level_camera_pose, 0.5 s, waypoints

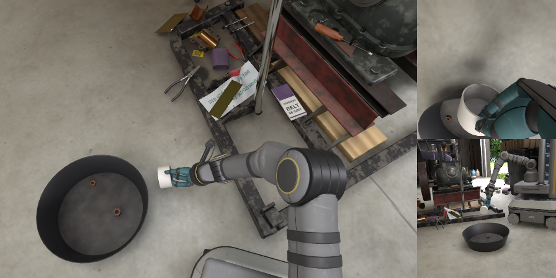R -103 859 340, -93 19 30, 13 97 -23, 0, tips 12 40 103, 16 48 105, 4 57 104. Camera 1084, 2 88 47, 100 -2 0
R474715335407519530513597477000t500500500i500500500m500500500

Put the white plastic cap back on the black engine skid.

R525714350426561530565576506000t507517491i501482492
